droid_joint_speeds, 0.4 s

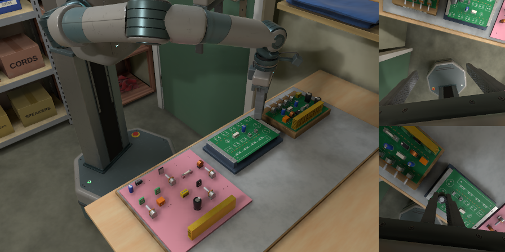R joints 109 16 -120 78 -66 72 46, 692 -89 101, -1 0 -100, 14 -99 0, 20. L joints 110 17 -82 109 -68 96 -85, 471 -2 265, 0 0 -100, 0 -100 0, 128. Torso joints 597. Base. Camera 910 -940 753, -37 67 -64, 88 47 -2

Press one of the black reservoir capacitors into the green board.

[-0.04, 0.00, -0.01, 0.00, -0.03, -0.03, 0.01, 1.00, 0.00, 0.00, 0.00, 0.00, 0.00, 0.00, 0.00, 0.00, 0.000, 0.000, 0.000, 0.000]
